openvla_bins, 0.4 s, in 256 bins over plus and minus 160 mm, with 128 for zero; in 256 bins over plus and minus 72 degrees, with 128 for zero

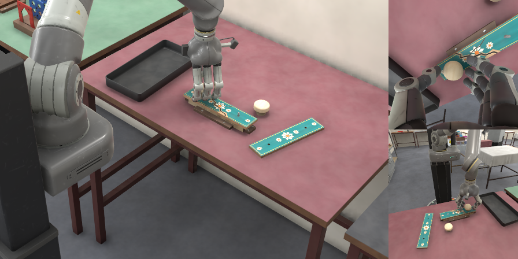R 23 -128 1939, -4 78 63, 24 62 -75, 56, tips 0 -41 176, 30 38 178, 0 38 178, -30 38 178. Base. Camera 1988, 3 -78 -63

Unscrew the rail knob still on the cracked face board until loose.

127 128 128 125 196 183 94 128 128 128 128 128 128 128 128 128 128 128 128 128 128 128
